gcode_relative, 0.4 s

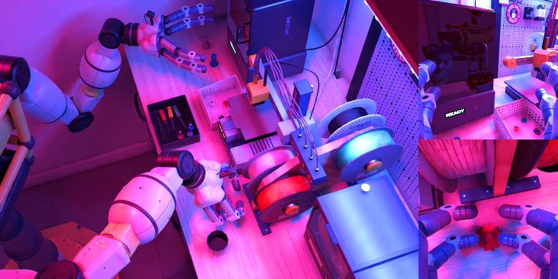R 812 186 36, 47 17 -87, 34 -94 0, 34, tips 29 -30 211, 29 30 211, -29 31 211, -29 -30 211. L 610 685 248, 99 10 3, 10 -100 0, 202, tips 29 117 235, 29 -117 235, -29 -117 235, -29 117 235. Camera 933 -525 1622, -13 50 -86, 98 22 -3

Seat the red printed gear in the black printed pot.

T1 G91 G1 X0.9 Y0.5 Z-4.1 A0.0 B0.0 C0.0 S8.2
T1 M100 (thumb) 0.0 8.6 0.0
T1 M100 (index) 0.0 -7.7 0.2
T1 M100 (middle) 0.0 -7.9 0.1
T1 M100 (ring) 0.0 7.7 0.2
